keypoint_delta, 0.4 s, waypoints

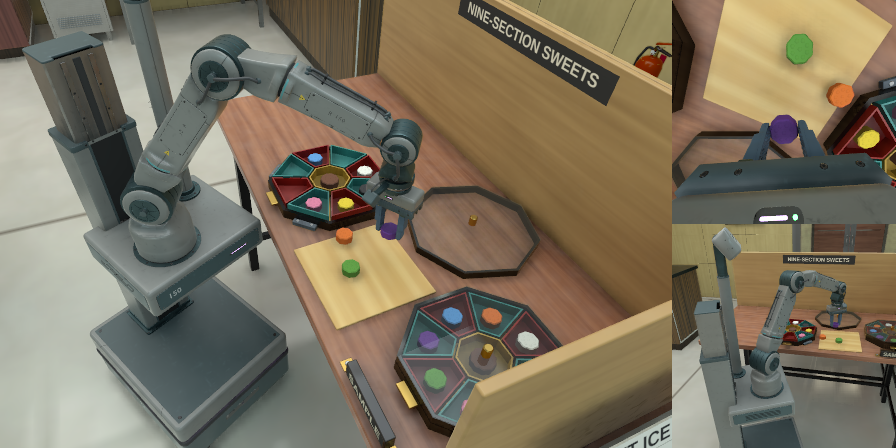R 137 718 742, 1 100 0, -82 1 57, 39. Base. Camera 790, 2 69 72, 100 -3 0

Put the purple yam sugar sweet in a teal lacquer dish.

R397495619498500508500499493 B500500500
